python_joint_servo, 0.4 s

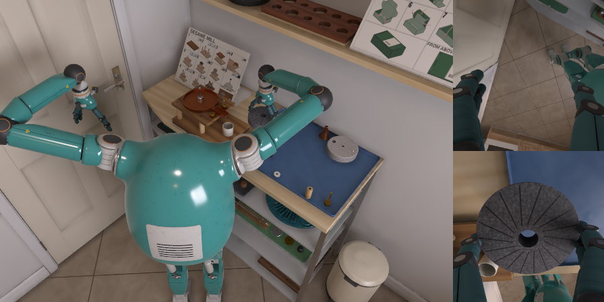R joints 106 82 -98 105 -75 78 -8, 446 -325 120, -1 -1 -100, -66 -76 1, 126, tips 0 -76 144, 12 75 145, -12 74 146. L joints 81 121 -50 131 -57 94 -74, 252 377 239, 0 -1 -100, -35 -94 1, 126, tips 0 75 145, 12 -74 147, -12 -74 147. Torso joints 480. Base. Camera -797 -186 1198, 69 2 -73, 2 -100 0
right.servo_j([1.852, 1.435, -1.702, 1.829, -1.301, 1.361, -0.147])
right.gripper.move(0.126)
right.move_thumb(0.000, -0.076, 0.144)
right.move_index(0.012, 0.075, 0.145)
right.move_middle(-0.012, 0.074, 0.146)
left.servo_j([1.405, 2.116, -0.865, 2.294, -0.992, 1.639, -1.296])
left.gripper.move(0.126)
left.move_thumb(0.000, 0.075, 0.145)
left.move_index(0.012, -0.074, 0.147)
left.move_middle(-0.012, -0.074, 0.147)
torso.move(0.480)
base.move(0.000, 0.000, 0.000)

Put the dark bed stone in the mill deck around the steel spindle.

right.servo_j([1.953, 1.255, -1.620, 1.715, -1.217, 1.491, -0.226])
right.gripper.move(0.120)
right.move_thumb(0.000, -0.043, 0.152)
right.move_index(0.012, 0.047, 0.153)
right.move_middle(-0.012, 0.048, 0.153)
left.servo_j([1.400, 2.113, -0.870, 2.294, -0.996, 1.636, -1.298])
torso.move(0.481)
